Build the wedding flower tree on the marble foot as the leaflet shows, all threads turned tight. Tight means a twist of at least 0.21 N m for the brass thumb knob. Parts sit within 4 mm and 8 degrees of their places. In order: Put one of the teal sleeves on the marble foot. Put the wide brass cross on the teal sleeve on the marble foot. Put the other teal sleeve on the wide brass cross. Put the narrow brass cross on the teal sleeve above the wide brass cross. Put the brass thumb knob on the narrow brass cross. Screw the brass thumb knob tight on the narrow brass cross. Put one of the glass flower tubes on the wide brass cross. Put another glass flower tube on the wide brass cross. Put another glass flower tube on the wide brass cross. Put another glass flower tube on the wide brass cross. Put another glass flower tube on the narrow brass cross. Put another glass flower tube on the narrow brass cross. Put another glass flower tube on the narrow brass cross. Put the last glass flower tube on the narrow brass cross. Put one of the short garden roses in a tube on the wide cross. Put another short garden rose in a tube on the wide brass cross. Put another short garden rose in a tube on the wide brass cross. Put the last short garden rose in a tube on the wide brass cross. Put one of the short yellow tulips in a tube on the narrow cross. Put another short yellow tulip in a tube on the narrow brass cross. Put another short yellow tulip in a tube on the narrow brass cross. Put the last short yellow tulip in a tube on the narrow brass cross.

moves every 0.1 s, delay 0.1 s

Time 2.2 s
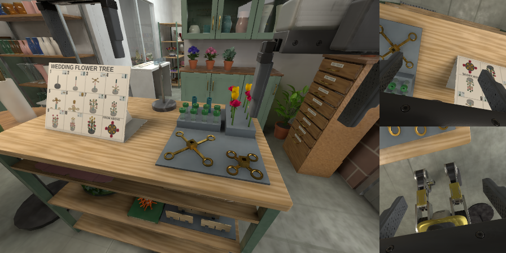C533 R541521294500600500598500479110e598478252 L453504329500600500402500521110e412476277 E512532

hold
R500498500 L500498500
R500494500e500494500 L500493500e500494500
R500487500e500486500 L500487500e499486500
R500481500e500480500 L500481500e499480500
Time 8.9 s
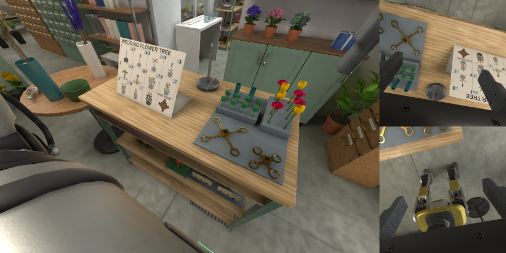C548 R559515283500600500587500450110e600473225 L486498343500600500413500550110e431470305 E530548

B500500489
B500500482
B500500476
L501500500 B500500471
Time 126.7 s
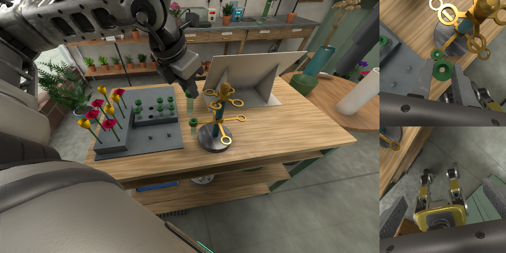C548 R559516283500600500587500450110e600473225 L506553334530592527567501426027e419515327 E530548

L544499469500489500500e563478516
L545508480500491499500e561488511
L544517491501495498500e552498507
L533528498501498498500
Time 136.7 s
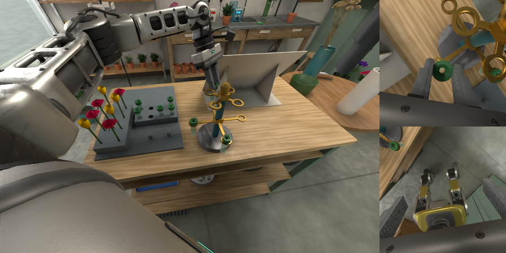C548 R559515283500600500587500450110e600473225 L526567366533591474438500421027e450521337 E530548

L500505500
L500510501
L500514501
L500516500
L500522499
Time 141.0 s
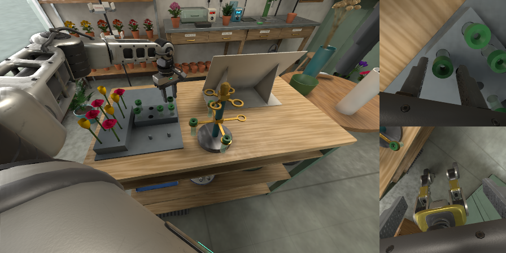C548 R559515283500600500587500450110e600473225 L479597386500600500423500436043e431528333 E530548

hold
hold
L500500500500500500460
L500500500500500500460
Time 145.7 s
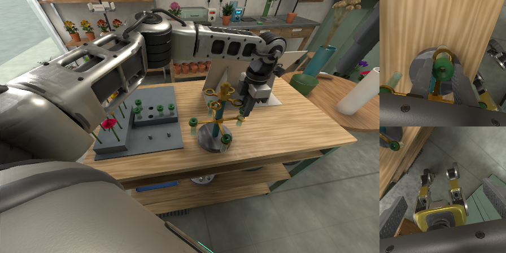C548 R559515283500600500587500450110e600473225 L552586347500600500512500401028e482521332 E530548

L500513501
hold
hold
hold
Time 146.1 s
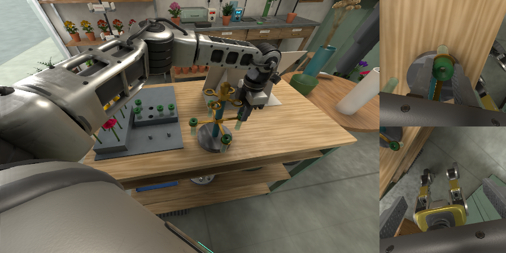C548 R559515283500600500587500450110e600473225 L552589347500600500512500401028e482523332 E530548

L499500500500500500515
hold
hold
hold
L501494500
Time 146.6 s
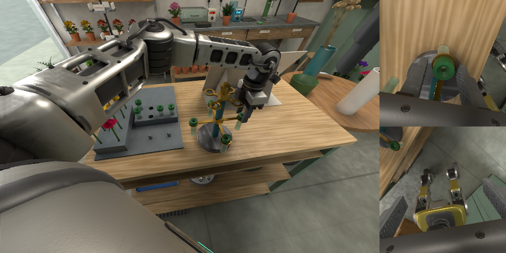C548 R559515283500600500587500450110e600473225 L552589347500600500512500401043e482523332 E530548

L501483500
L500468500
L500456500
L499448501
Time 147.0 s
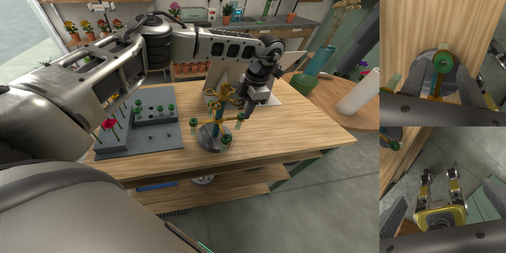C548 R559515283500600500587500450110e600473225 L552579348501600500512500401043e481517332 E530548

L496446503
L488453511500498500500
L476467524500495500500
L466483534500494500500
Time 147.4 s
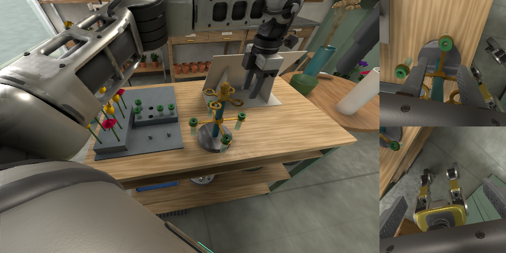C548 R559515283500600500587500450110e600473225 L549559351501600501514500401043e478509332 E530548

L461496538500493500500
L458505535500493501500
L454510529500493501500
L450512520500492500500
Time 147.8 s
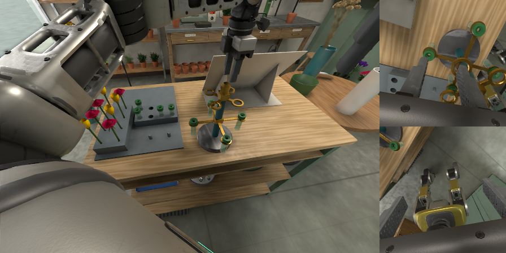C548 R559515283500600500587500450110e600473225 L532557366500600501524500403043e465510335 E530548

L447512513500492500500
L446511507500492500500
L446511503500492500500e450503496
L445511500500492500500
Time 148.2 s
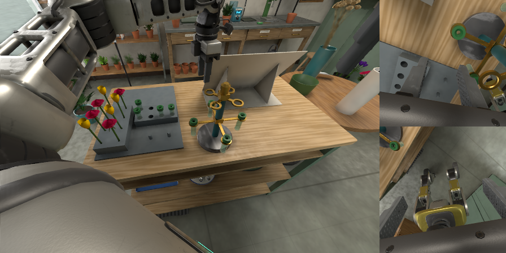C548 R559515283500600500587500450110e600473225 L509562371501600501536500407043e443512335 E530548

L445511497500492501500
L445511495499492501500
L446510494499492500500
L446510494500492500500
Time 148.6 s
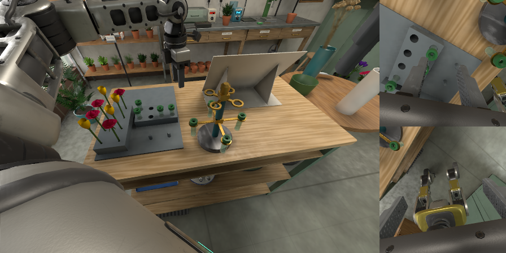C548 R559516283500600500587500450110e600473225 L486567370500600500546500411043e422516329 E530548

L446511494500492501500
L446512493500492501500
L446513493500492500500
L449517494499492500500
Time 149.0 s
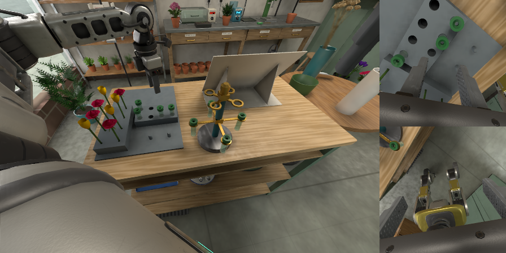C548 R559516283500600500587500450110e600473225 L462572367500600501557501418043e405521318 E530548

L455524494499493500500
L466527496500495501500
L481526498
L493519499
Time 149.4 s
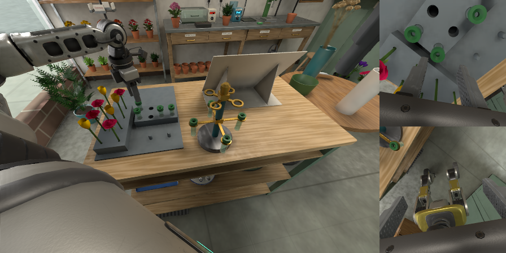C548 R559516283500600500587500450110e600473225 L445582365500600501564500423043e398525310 E530548

hold
L500501500
hold
hold
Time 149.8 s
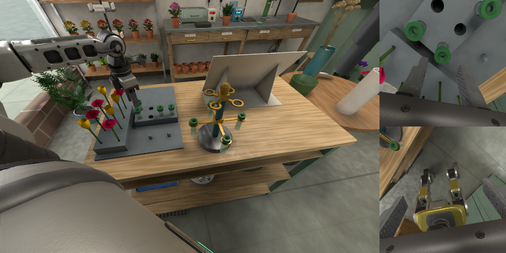C548 R559516283500600500587500450110e600473225 L444586365500600501564501423043e397526310 E530548

L500510501
L500520501
L499525500
L499524500
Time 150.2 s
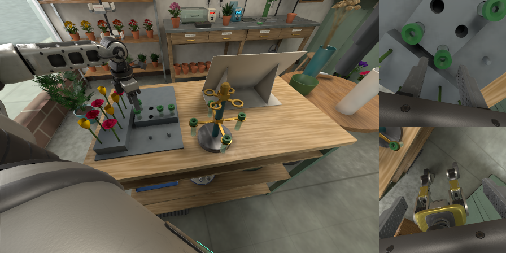C548 R559516283500600500587500450110e600473225 L444592365499600500564501423043e398526311 E530548

L500518500
L500511500
hold
L500501500
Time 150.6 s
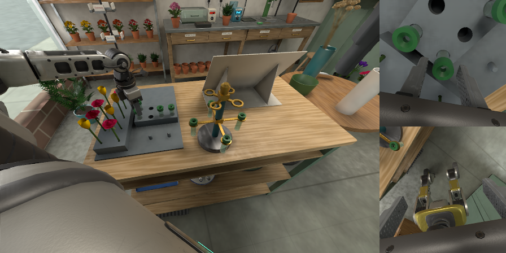C548 R559516283500600500587500450110e600473225 L444598365499600501564501423043e398527311 E530548

hold
L500500500500500500460
L500500500500500500460
L500500500500500500472
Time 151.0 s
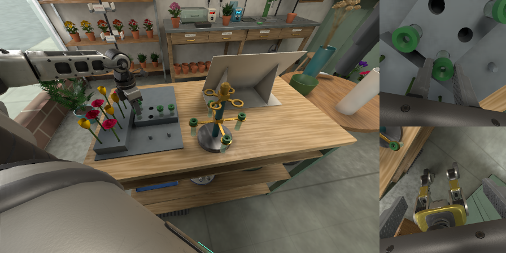C548 R559516283500600500587500450110e600473225 L444598365500600501564501423027e398527311 E530548

hold
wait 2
L500490500
L500479500
L501472500
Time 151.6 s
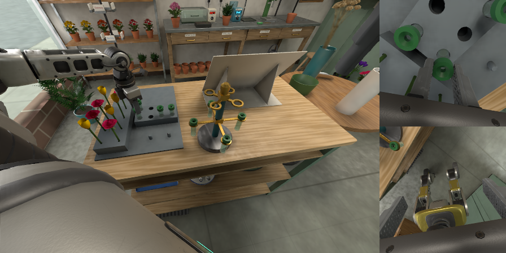C548 R559516283500600500587500450110e600473225 L444594365500600501564501423027e398527311 E530548

L503469500500498500500
L513466498500495500500
L525464495499491500500e509491509
L535465493499487500500e514487514
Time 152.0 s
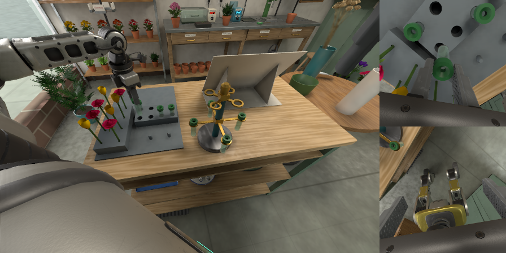C548 R559516283500600500587500450110e600473225 L450580364500600500569500428027e399525312 E530548

L541467493500484500500
L544470492500483500500
L546472492500483500500
L546473491500482500500
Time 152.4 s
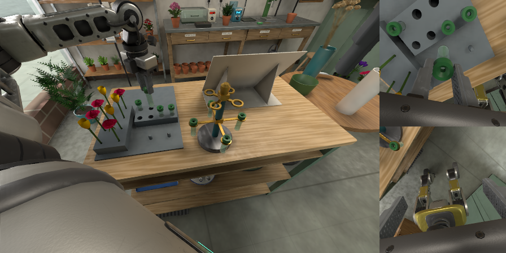C548 R559516283500600500587500450110e600473225 L468566360499600500584501446027e408518320 E530548

L546473492500482500500
L546473492500482499500e533480517
L547474491500482499500e535479515
L547474491500482499500e537479513
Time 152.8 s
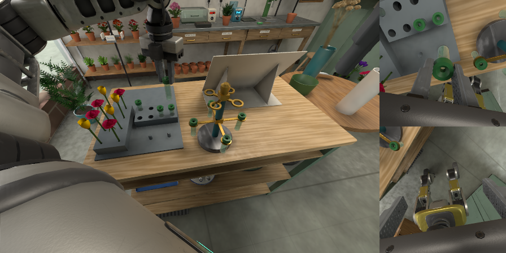C548 R559516283500600500587500450110e600473225 L488555357500600500596501471027e422510328 E530548

L546473491500482500500
L546473492500482500500
L546475492500482500500
L543481492500483499500
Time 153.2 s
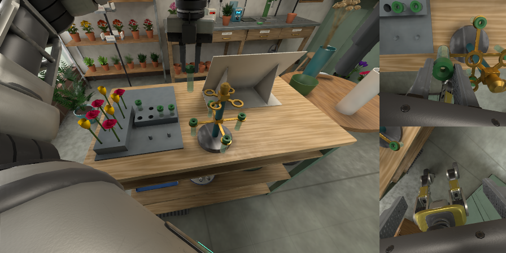C548 R559516283500600500587500450110e600473225 L507543353499600500600501497027e440502332 E530548

L537488493500486499500
L524497496500491500500
L513504498500495500500
hold
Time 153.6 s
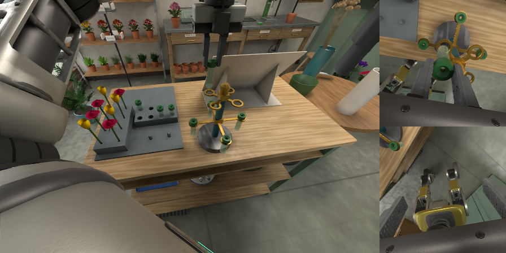C548 R559516283500600500587500450110e600473225 L518541351499600500599501511027e450500332 E530548

L501502500
hold
hold
L499505499
L498511499
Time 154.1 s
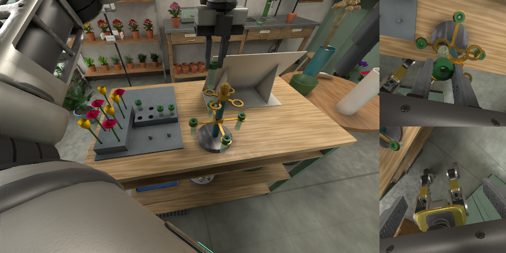C548 R559516283500600500587500450110e600473225 L519542351500600500599500512027e450500332 E530548

L498515500
L499516500
L500522500
L500528500
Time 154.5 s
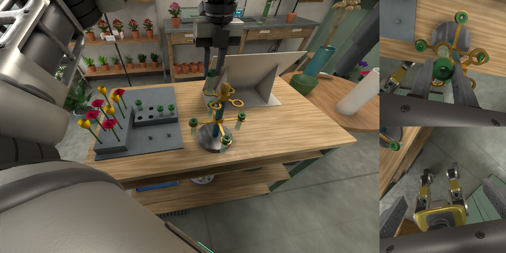C548 R559516283500600500587500450110e600473225 L519550351500600500599500512027e449504334 E530548

L500530500
L500527500
L500520500
L500512500e500501500
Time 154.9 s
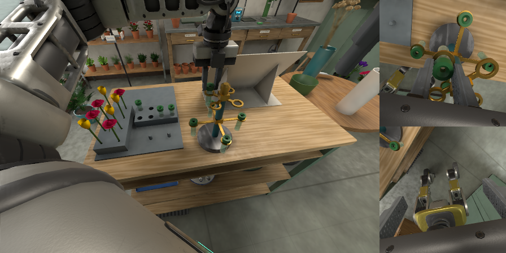C548 R559516283500600500587500450110e600473225 L519561351500600500599500512027e448508335 E530548

L500506500
hold
hold
L500500500500500500516
hold
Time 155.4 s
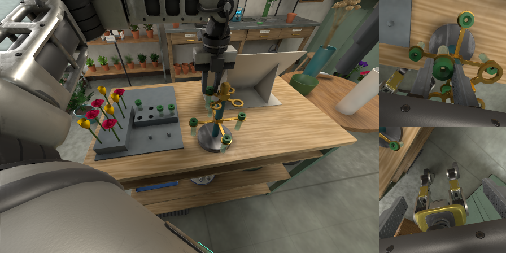C548 R559515283500600500587500450110e600473225 L519562351500600500599500512027e448508335 E530548

hold
hold
L500494500
L500483500
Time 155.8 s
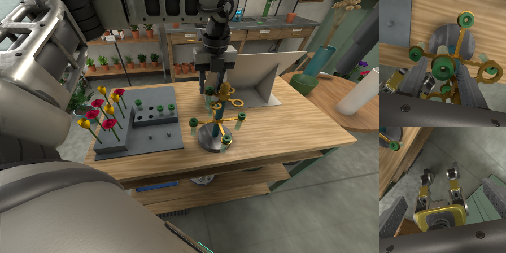C548 R559515283500600500587500450110e600473225 L519562351500600500599500512043e448507335 E530548

L494475503502498500500
L481474507504493501500
L467486512506489501500
L457506516507486502500
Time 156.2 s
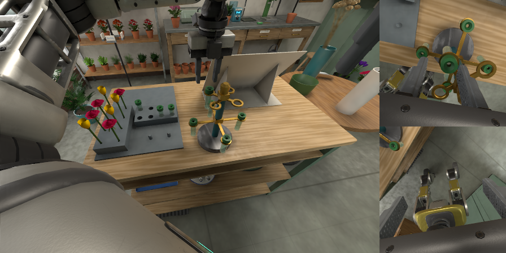C548 R559515283500600500587500450110e600473225 L511553354499600506598500521043e442504333 E530548

L452521518507484502500
L451526519507484503500
L451526518508484504500
L451526517508484504500
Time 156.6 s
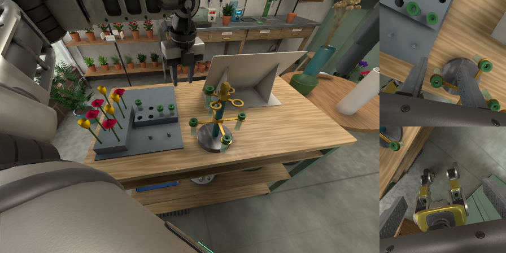C548 R559515283500600500587500450110e600473225 L491562361492599515590500543043e427509330 E530548

L451525518507484504500e470511488
L451525518507484505500
L451525517507484505500
L450525516507484506500
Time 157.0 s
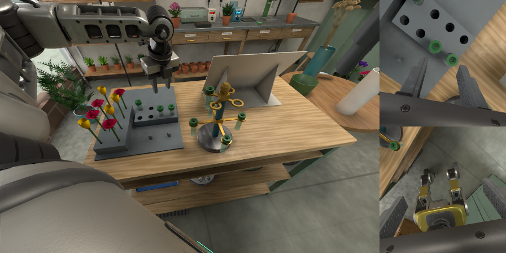C548 R559515283500600500587500450110e600473225 L470573369482596523577500563043e415515325 E530548

L451524517506484506500
L453524516505485506500
L459521513505487505500
L469515510504491504500
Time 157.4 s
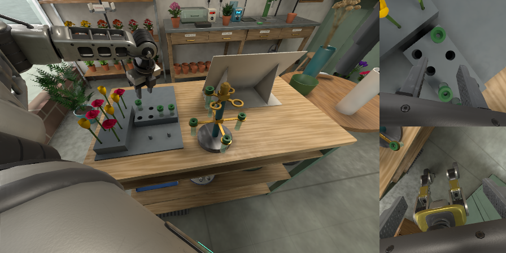C548 R559515283500600500587500450110e600473225 L450583375469592525562500579043e409520321 E530548

L482508506502494503500
L493503502
hold
L500500500
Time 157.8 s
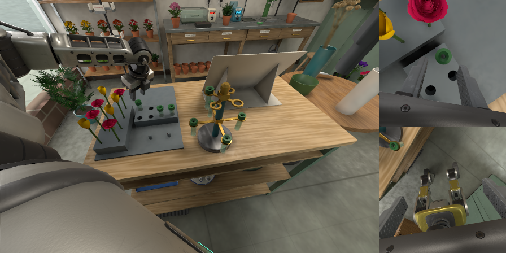C548 R559515283500600500587500450110e600473225 L445586377465590525557500582043e408521320 E530548

hold
L499505502
L496513504e500499500
L493520506
L492522507500501499500
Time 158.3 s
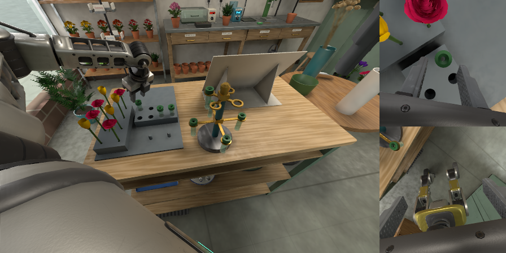C548 R558516283500600500587500450110e600473225 L443591378465590525558500582043e409522321 E530548

L493520505
L495514503500500500500
L498507502
hold
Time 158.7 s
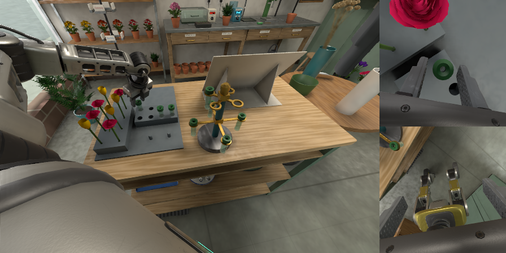C548 R559516283500600500587500450110e600473225 L441597380466591525558500582043e409523322 E530548

hold
L499500500500500500460
L499500500500500500460
L500500500500500500460
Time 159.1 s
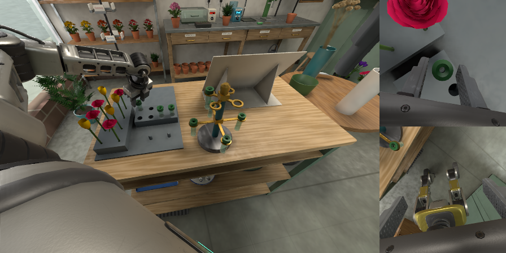C548 R559516283500600500587500450110e600473225 L441597380466591525558500582027e409523321 E530548

hold
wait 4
L500489500
L500478500
L501471500
